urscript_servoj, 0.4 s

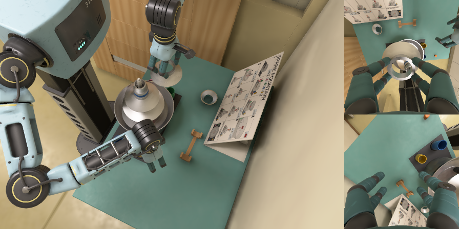R joints 51 53 -68 114 65 -89 -86, 414 -200 241, 0 1 -100, -79 61 0, 68, tips 19 -42 131, 19 42 131, -19 42 131, -19 -42 131. L joints 115 26 -98 114 -69 84 -11, 362 29 453, 1 0 -100, -12 -99 0, 41, tips 19 28 130, 19 -29 131, -19 -28 131, -19 27 130. Torso joints 860. Base. Camera 570 -400 1143, -16 38 -91, 91 42 1
servoj([0.8815, 0.9257, -1.1850, 1.9839, 1.1342, -1.5518, -1.5087]) # right
rq_move(99) # right
set_thumb([0.019, -0.042, 0.131]) # right
set_index([0.019, 0.042, 0.131]) # right
set_middle([-0.019, 0.042, 0.131]) # right
set_ring([-0.019, -0.042, 0.131]) # right
servoj([2.0156, 0.4484, -1.7117, 1.9893, -1.1974, 1.4670, -0.1979]) # left
rq_move(161) # left
set_thumb([0.019, 0.028, 0.130]) # left
set_index([0.019, -0.029, 0.131]) # left
set_middle([-0.019, -0.028, 0.131]) # left
set_ring([-0.019, 0.027, 0.130]) # left
set_torso([0.860])
set_base([0.000, 0.000, 0.0000])

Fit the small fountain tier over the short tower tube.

servoj([0.8837, 0.9251, -1.1839, 1.9839, 1.1360, -1.5539, -1.5086]) # right
set_middle([-0.019, 0.041, 0.131]) # right
set_ring([-0.019, -0.041, 0.131]) # right
servoj([1.9914, 0.3093, -1.7249, 2.1962, -1.2598, 1.3251, -0.0095]) # left
rq_move(194) # left
set_thumb([0.019, 0.016, 0.127]) # left
set_index([0.019, -0.009, 0.125]) # left
set_middle([-0.019, -0.009, 0.125]) # left
set_ring([-0.019, 0.009, 0.125]) # left
set_torso([0.859])
set_base([0.000, 0.000, 0.0002])
